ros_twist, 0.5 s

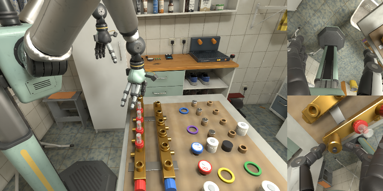R 363 -351 120, 1 1 -100, -96 -27 -1, 42, tips 0 -30 145, 23 100 131, 0 29 147, -23 102 129. L 408 -47 239, 0 0 -100, 0 -100 0, 126, tips 0 76 145, 23 -74 147, 0 -74 147, -23 -74 147. Base. Camera -35 -788 482, 60 61 -52, 70 -72 -4

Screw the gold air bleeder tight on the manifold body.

right_twist: {linear: {x: 0.000, y: 0.000, z: 0.002}, angular: {x: -0.01, y: 0.00, z: -0.04}}
right_gripper: {position: 0.031}
right_thumb: {thumb_x: 0.000, thumb_y: 0.010, thumb_z: 0.000}
right_index: {index_x: 0.000, index_y: 0.000, index_z: 0.000}
right_middle: {middle_x: 0.000, middle_y: -0.012, middle_z: 0.000}
right_ring: {ring_x: 0.000, ring_y: 0.000, ring_z: 0.000}
left_twist: {linear: {x: 0.000, y: 0.000, z: 0.000}, angular: {x: 0.00, y: 0.00, z: 0.00}}
left_gripper: {position: 0.126}
left_thumb: {thumb_x: 0.000, thumb_y: 0.000, thumb_z: 0.000}
left_index: {index_x: 0.000, index_y: 0.000, index_z: 0.000}
left_middle: {middle_x: 0.000, middle_y: 0.000, middle_z: 0.000}
left_ring: {ring_x: 0.000, ring_y: 0.000, ring_z: 0.000}
cmd_vel: {linear: {x: 0.000, y: 0.000}, angular: {z: 0.000}}
